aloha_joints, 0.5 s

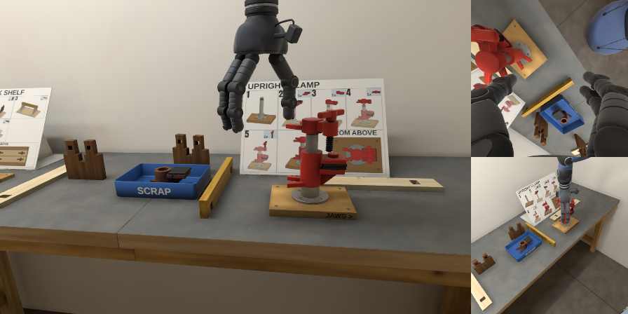R joints 115 24 -117 99 -70 19 10, 785 -79 220, 0 0 -100, -90 43 0, 124, tips 0 -74 177, 15 73 179, -15 72 178. Torso joints 748. Base. Camera 241 -303 311, 85 45 -29, 46 -89 -3
[2.006, 0.411, -2.042, 1.737, -1.222, 0.336, 0.168, 0.81, 0.000, -0.074, 0.177, 0.015, 0.073, 0.179, -0.015, 0.072, 0.178, 0.748, 0.000, 0.000, 0.000]

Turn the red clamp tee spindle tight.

[1.965, 0.375, -2.067, 1.655, -1.193, 0.335, 0.128, 0.82, 0.000, -0.074, 0.177, 0.015, 0.073, 0.178, -0.015, 0.073, 0.178, 0.747, 0.000, 0.000, 0.000]
